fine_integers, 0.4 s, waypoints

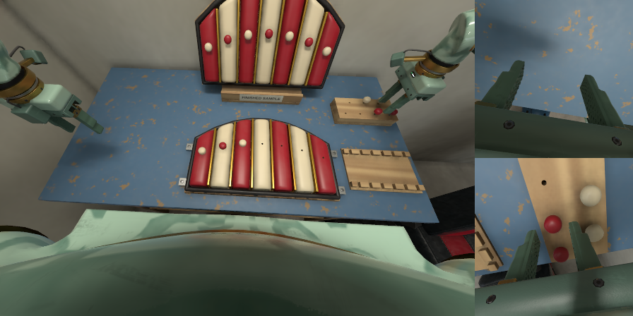R 546 -458 77, 0 1 -100, 100 -1 0, 36. L 376 419 126, 0 0 -100, 0 -100 0, 68. Base. Head 3 66. Camera 156 3 471, 41 2 -91, 5 -100 0
54554,-45820,7683,-22251,-22086,-44,3600,37589,41859,12600,31411,-56,73,6768,0,0,0,522,11499

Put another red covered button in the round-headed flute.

54436,-45579,5255,-22343,-22205,11,3600,37584,41876,12590,31411,-57,70,6768,-7,-6,-4,528,11496
